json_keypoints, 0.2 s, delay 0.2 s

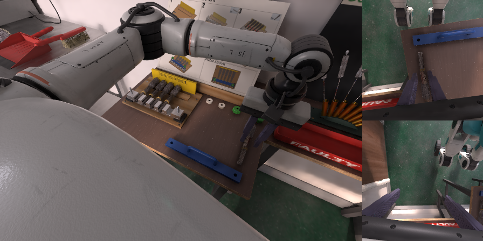R 330 -345 224, 0 0 -100, 0 100 0, 128. L 445 29 60, 0 0 -100, -17 99 0, 29. Base. Head 38 52. Camera 130 46 455, 49 38 -78, 62 -79 0
{"right": {"points": [330.2, -344.9, 343.8, 330.2, -419.0, 223.9, 330.2, -271.0, 223.8]}, "left": {"points": [445.4, 28.7, 180.2, 441.1, 52.9, 60.2, 449.3, 4.8, 60.1]}, "base": [0.0, 0.0, 0.000], "head": [0.663, 0.902]}

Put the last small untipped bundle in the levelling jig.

{"right": {"points": [330.1, -345.0, 343.9, 330.1, -419.0, 223.9, 330.1, -271.0, 223.9]}, "left": {"points": [445.1, 29.8, 177.9, 441.2, 53.5, 57.8, 449.4, 5.4, 58.0]}}
